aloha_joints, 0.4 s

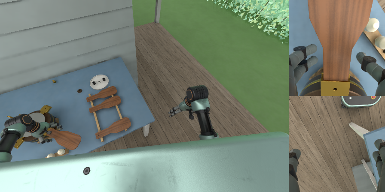R joints -9 10 119 10 -109 -85, 358 -270 247, 0 0 -100, 0 100 0, 126, tips 0 -75 146, 12 74 147, -12 74 147. L joints -6 47 67 54 -72 -44, 339 571 137, -3 -6 -100, -90 43 0, 69, tips 0 44 145, 12 -43 147, -12 -43 146. Torso joints 932. Base. Camera 119 -5 917, 50 -5 -87, -10 -99 0
[-0.100, 0.824, 1.167, 0.950, -1.251, -0.773, 0.55, 0.000, 0.044, 0.145, 0.012, -0.043, 0.147, -0.012, -0.043, 0.146, -0.158, 0.171, 2.072, 0.179, -1.908, -1.484, 1.00, 0.000, -0.075, 0.146, 0.012, 0.074, 0.147, -0.012, 0.074, 0.147, 0.932, 0.000, 0.000, 0.000]

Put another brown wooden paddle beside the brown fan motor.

[-0.118, 0.846, 1.201, 0.969, -1.261, -0.752, 0.55, 0.000, 0.044, 0.145, 0.012, -0.043, 0.147, -0.012, -0.043, 0.146, -0.158, 0.171, 2.072, 0.179, -1.907, -1.484, 1.00, 0.000, -0.075, 0.146, 0.012, 0.074, 0.147, -0.012, 0.074, 0.147, 0.932, 0.000, 0.000, 0.000]
